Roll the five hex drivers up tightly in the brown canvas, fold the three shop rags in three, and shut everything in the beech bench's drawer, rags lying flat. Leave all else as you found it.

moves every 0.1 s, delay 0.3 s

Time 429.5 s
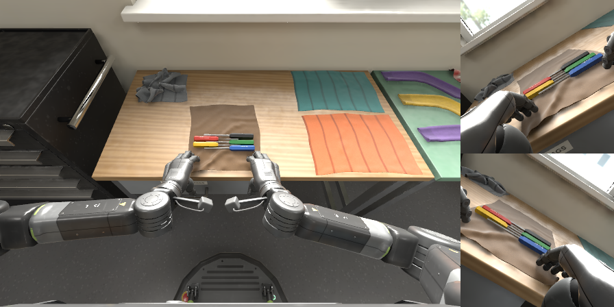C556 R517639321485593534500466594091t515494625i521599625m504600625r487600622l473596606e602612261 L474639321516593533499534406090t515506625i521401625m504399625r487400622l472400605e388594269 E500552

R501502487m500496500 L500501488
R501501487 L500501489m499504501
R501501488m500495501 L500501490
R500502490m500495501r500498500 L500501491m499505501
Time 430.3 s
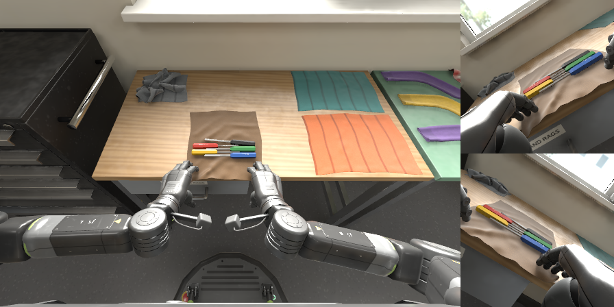C556 R518640312485592535500465594092t515494625i521599625m504602625r487601621l473596606e603613256 L474640312516593534499535406091t515506625i521401625m504398625r487400622l472400605e387596265 E500552

Rm500492501
Lm500506501
R501502500499500500500t500502500i500498500m500496501r500498500l499502499 L501502500500499500500t500498500i500502501r500502500l500501500
R501503501502500500500t500504501m500497501r500495500l499499500 L501503501502499500500t500497501i500503501m500503501r500507500l501505502
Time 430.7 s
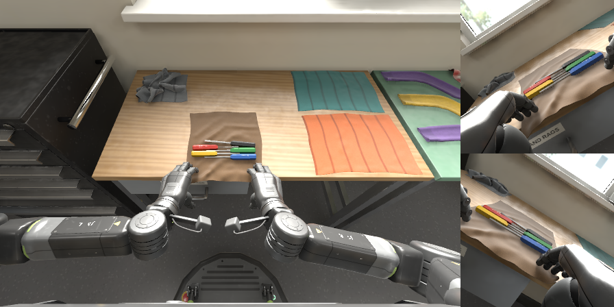C556 R518640311485592535500464593091t515494625i521599625m504601625r487600621l473596606e603614255 L474640312516593534499535406090t515506624i521401625m504400625r487400622l472400605e387596264 E500552

R501505502505500500500t500501500m500499500r500498500l499500500 L500503501505500500500t500491501i500506501m500504500l501505502
R500505502506500500500t500501500i500499500r500496500l499500500 L500504502507500500500t500497500i500503500m500505500r500502500l500498499
R500504502507500500500t500510501i500495501m500497500 L500504503508500500500t500499499i500502499m500505500r500503500l500500501
R501504503508500500500t500502500i500496500m500496500r500496501 L501503503508500500500t500500499i500502499m500506500r500503500l500502501
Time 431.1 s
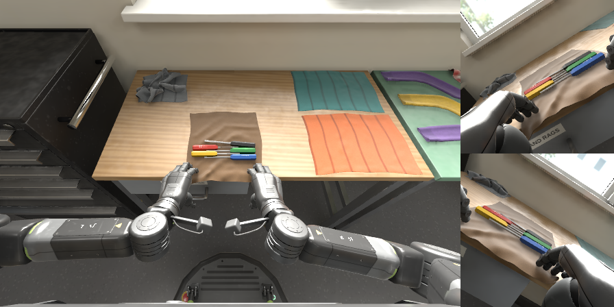C556 R518640312485591539500460592087t515497625i521597625m504600625r488597621l473593608e603614254 L474640312516591538500539408084t515502625i521405626m504401625r487404622l473404606e388597264 E500552

R501503504508500501500t500501499i500496500m500495500r500495501l500499500 L501503503508500500500t500498499i500504499r500505500l500506503
R500503504507500501500t500499499m500495500 L501503503508500500500t500496500i500504500m500505500
R500503503507500500500t500502499i500496500m500495500r500495500l500499500 L500502503508500500500t500496500m500502500r500505500l500504501
R500503503508500500500t500504500m500495500r500495500 L500502503507500500500t500487500i500508500m500505500r500506500l500505501
